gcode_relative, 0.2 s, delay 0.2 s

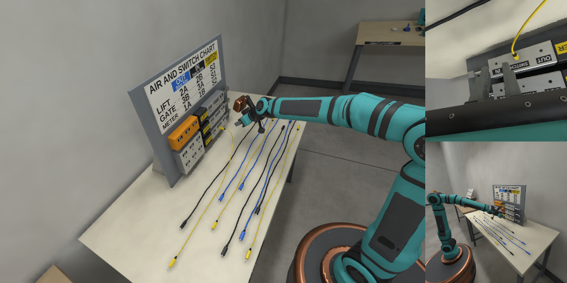R 656 -431 113, 69 -30 -66, 41 91 0, 22. Camera 409 413 756, 34 -68 -65, -93 -34 -13

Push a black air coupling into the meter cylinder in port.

G91 G1 X-20.1 Y-8.4 Z-3.8 A-0.1 B0.1 C-7.2 S21.5
